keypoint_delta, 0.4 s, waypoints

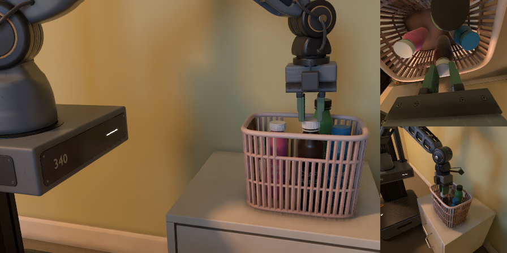R 241 190 752, 4 100 0, 94 -4 -33, 24. Camera 408, -1 27 96, 100 4 0

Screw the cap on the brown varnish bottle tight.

R496526500494499498494501498
